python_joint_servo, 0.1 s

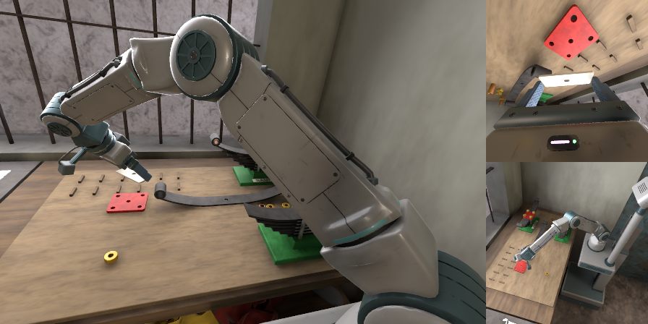R joints -38 51 16 70 -52 72 -66, 591 376 124, 42 -40 -81, 69 72 0, 97. Torso joints 495. Base. Camera -32 256 462, 86 -27 -44, -25 -96 11
arm.servo_j([-0.662, 0.883, 0.284, 1.214, -0.900, 1.259, -1.149])
arm.gripper.move(0.097)
torso.move(0.495)
base.move(0.000, 0.000, 0.000)

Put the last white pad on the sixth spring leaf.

arm.servo_j([-0.642, 0.833, 0.261, 1.283, -0.839, 1.313, -1.030])
arm.gripper.move(0.093)
